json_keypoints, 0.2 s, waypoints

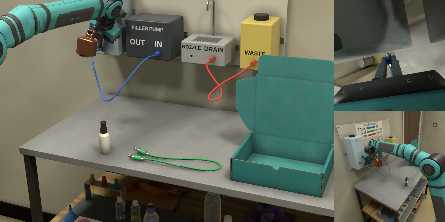R 867 119 256, 29 46 -84, 19 -89 -42, 14. Base. Camera -632 -1334 809, 74 56 -37, 60 -80 -2
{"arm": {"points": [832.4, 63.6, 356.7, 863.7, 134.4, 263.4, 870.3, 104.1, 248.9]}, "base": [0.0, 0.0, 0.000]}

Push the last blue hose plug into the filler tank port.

{"arm": {"points": [839.7, 65.4, 356.2, 876.8, 130.0, 261.5, 880.7, 112.0, 252.9]}}
